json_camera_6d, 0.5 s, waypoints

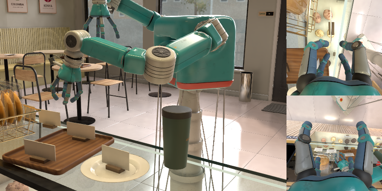R -176 -244 1360, 0 97 22, 26 22 -94, 126, tips 0 -73 123, 72 0 123, 0 72 123, -72 0 123. L -277 9 1167, -28 89 36, -27 -43 86, 40, tips 0 27 123, 27 0 123, 0 -27 123, -27 0 123. Camera 1242, 1 -97 -22
{"right": {"position": [-0.176, -0.244, 1.360], "rotation": [0.966, -0.053, 0.254, 0.259, 0.217, -0.941], "gripper": 0.126, "thumb": [0.000, -0.073, 0.123], "index": [0.072, 0.000, 0.123], "middle": [0.000, 0.072, 0.123], "ring": [-0.072, 0.000, 0.123]}, "left": {"position": [-0.277, 0.009, 1.167], "rotation": [-0.920, -0.149, -0.362, -0.269, -0.431, 0.862], "gripper": 0.040, "thumb": [0.000, 0.027, 0.123], "index": [0.027, 0.000, 0.123], "middle": [0.000, -0.027, 0.123], "ring": [-0.027, 0.000, 0.123]}}

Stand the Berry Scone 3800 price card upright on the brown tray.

{"right": {"position": [-0.176, -0.244, 1.361], "rotation": [0.966, -0.053, 0.254, 0.259, 0.216, -0.941], "gripper": 0.126, "thumb": [0.000, -0.073, 0.123], "index": [0.072, 0.000, 0.123], "middle": [0.000, 0.072, 0.123], "ring": [-0.072, 0.000, 0.123]}, "left": {"position": [-0.339, 0.010, 1.186], "rotation": [-0.905, -0.186, -0.382, -0.262, -0.463, 0.847], "gripper": 0.040, "thumb": [0.000, 0.027, 0.123], "index": [0.026, 0.000, 0.124], "middle": [0.000, -0.026, 0.124], "ring": [-0.026, 0.000, 0.124]}}
